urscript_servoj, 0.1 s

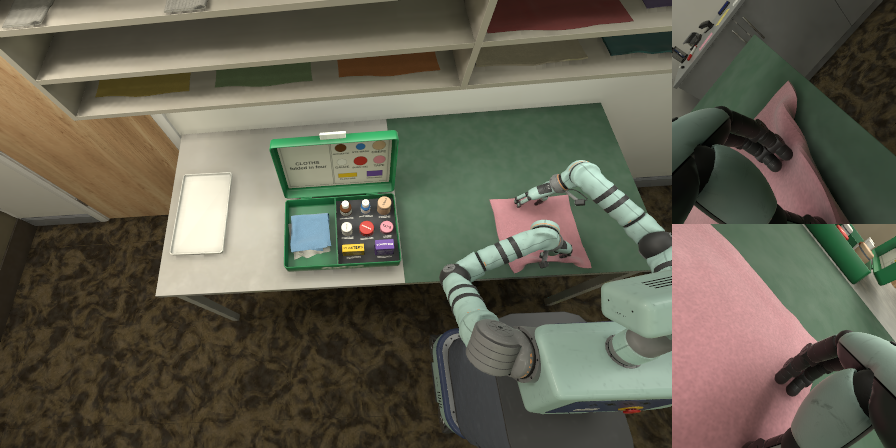R joints 66 32 -41 64 114 -87 -35, 587 -83 15, 0 2 -100, -1 100 2, 50, tips 13 8 105, 18 70 105, 3 70 105. L joints 54 13 -49 100 80 -89 11, 391 -116 16, 0 -2 -100, -1 100 -2, 50, tips 13 -8 104, 18 -70 105, 4 -70 105. Torso joints 184. Base. Camera 37 540 1209, 40 5 -92, -3 -100 -7
servoj([1.1511, 0.5606, -0.7221, 1.1254, 1.9894, -1.5200, -0.6116]) # right
rq_move(96) # right
set_thumb([0.013, 0.008, 0.105]) # right
set_index([0.018, 0.070, 0.105]) # right
set_middle([0.003, 0.070, 0.105]) # right
servoj([0.9503, 0.2241, -0.8590, 1.7478, 1.3939, -1.5495, 0.1849]) # left
rq_move(97) # left
set_thumb([0.013, -0.008, 0.104]) # left
set_index([0.018, -0.070, 0.105]) # left
set_middle([0.004, -0.070, 0.105]) # left
set_torso([0.184])
set_base([0.000, 0.000, 0.0000])

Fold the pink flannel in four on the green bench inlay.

servoj([1.1600, 0.5483, -0.7209, 1.0940, 1.9920, -1.5229, -0.6273]) # right
set_index([0.018, 0.071, 0.105]) # right
set_middle([0.003, 0.071, 0.106]) # right
servoj([0.9658, 0.2397, -0.8729, 1.7337, 1.4024, -1.5185, 0.1711]) # left
rq_move(98) # left
set_index([0.018, -0.070, 0.106]) # left
set_middle([0.004, -0.071, 0.105]) # left
set_base([0.000, 0.000, 0.0001])
